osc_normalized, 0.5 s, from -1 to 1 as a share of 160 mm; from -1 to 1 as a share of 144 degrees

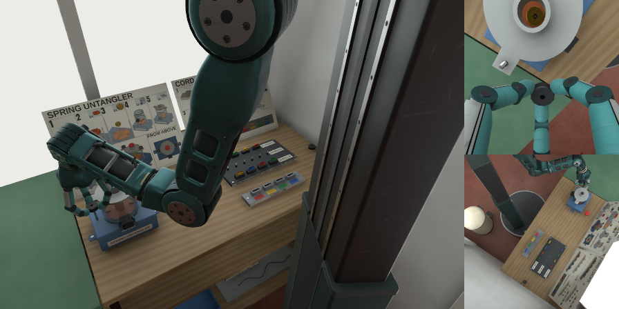R 444 -192 173, 0 0 -100, -57 82 0, 24, tips 0 -19 152, 18 11 152, -18 10 152. Base. Camera 107 386 759, -3 -80 -60, -100 4 0

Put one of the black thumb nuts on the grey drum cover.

[0.161, -0.277, 0.077, 0.000, -0.003, 0.069, 0.88, 0.000, 0.000, 0.000, 0.000, 0.000, 0.000, 0.000, 0.000, 0.000, 0.000, 0.000, 0.000]
